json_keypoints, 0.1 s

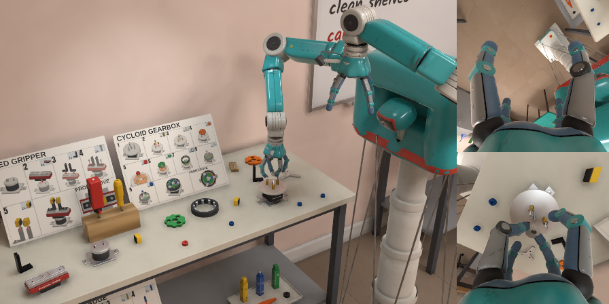R 288 -409 121, 0 0 -100, -4 -100 0, 15, tips 0 -16 122, 40 0 123, 0 13 122, -39 0 123. L 409 92 607, 0 0 -100, 0 -100 0, 126, tips 0 73 123, 73 0 123, 0 -73 123, -73 0 123. Base. Camera 1378 1093 1151, -45 -77 -45, -86 51 -1
{"right": {"points": [287.8, -408.5, 240.8, 288.8, -391.1, 120.7, 287.3, -426.4, 120.8], "thumb": [0.0, -15.7, 122.4], "index": [40.0, 0.0, 122.9], "middle": [0.0, 13.0, 122.0], "ring": [-38.6, 0.0, 122.7]}, "left": {"points": [409.2, 92.4, 727.1, 409.0, 19.4, 607.1, 409.0, 165.5, 607.2], "thumb": [0.0, 72.7, 123.1], "index": [72.8, 0.0, 123.1], "middle": [0.0, -72.8, 123.1], "ring": [-72.8, 0.0, 123.1]}, "base": [0.0, 0.0, 0.000]}

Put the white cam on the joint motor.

{"right": {"points": [288.2, -409.2, 239.1, 288.9, -399.2, 119.1, 288.0, -419.8, 119.2], "thumb": [0.0, -6.9, 117.9], "index": [40.9, 0.0, 122.9], "middle": [0.0, -1.4, 114.1], "ring": [-40.1, 0.0, 122.8]}, "left": {"points": [409.2, 92.4, 727.2, 408.9, 19.4, 607.1, 409.0, 165.5, 607.2]}, "base": [-0.2, 0.0, 0.000]}
